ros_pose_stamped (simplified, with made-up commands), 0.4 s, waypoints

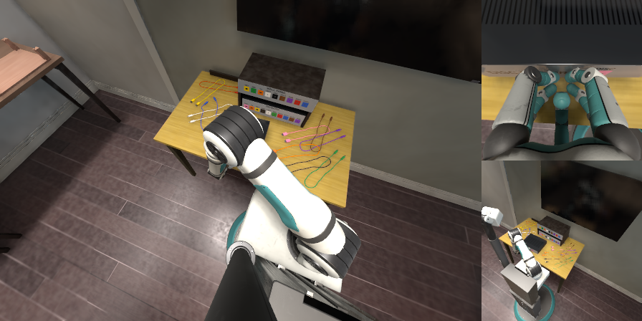R 383 418 791, 72 5 -70, -52 -63 -58, 23, tips 0 -20 146, 20 -5 146, 10 14 147, 12 -17 93, -17 -4 147. Base. Camera -3 213 1637, 39 15 -91, 37 -93 0
pose: {position: {x: 0.3825, y: 0.4184, z: 0.7908}, orientation: {x: -0.835, y: 0.388, z: -0.341, w: 0.188}}
gripper: {position: 0.0227}
thumb: {thumb_x: 0.0000, thumb_y: -0.0202, thumb_z: 0.1458}
index: {index_x: 0.0202, index_y: -0.0051, index_z: 0.1458}
middle: {middle_x: 0.0095, middle_y: 0.0144, middle_z: 0.1467}
ring: {ring_x: 0.0121, ring_y: -0.0167, ring_z: 0.0933}
little: {little_x: -0.0172, little_y: -0.0042, little_z: 0.1466}
base: {forward: 0.0000, left: 0.0000, turn_left: 0.000}

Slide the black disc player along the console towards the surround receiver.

pose: {position: {x: 0.3913, y: 0.4195, z: 0.7929}, orientation: {x: -0.834, y: 0.389, z: -0.342, w: 0.189}}
gripper: {position: 0.0253}
thumb: {thumb_x: 0.0000, thumb_y: -0.0246, thumb_z: 0.1468}
index: {index_x: 0.0248, index_y: -0.0111, index_z: 0.1488}
middle: {middle_x: 0.0100, middle_y: 0.0128, middle_z: 0.1465}
ring: {ring_x: 0.0120, ring_y: -0.0167, ring_z: 0.0936}
little: {little_x: -0.0159, little_y: -0.0048, little_z: 0.1464}
base: {forward: 0.0000, left: 0.0001, turn_left: 0.000}
